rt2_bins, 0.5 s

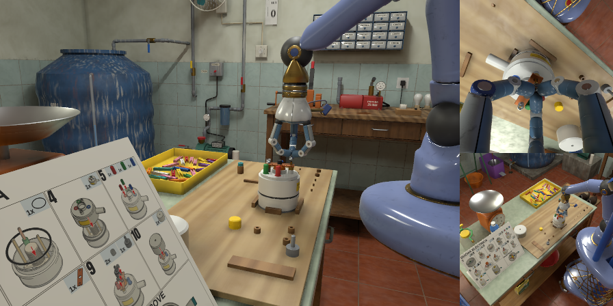R 378 169 151, -1 0 -100, -41 91 0, 6, tips 0 -11 132, 9 5 132, -9 5 133. Base. Camera -24 927 371, 60 -76 -25, -78 -62 1

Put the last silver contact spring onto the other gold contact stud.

0 129 128 117 128 126 128 255 128 128 128 128 128 128 128 128 128 128 128 128
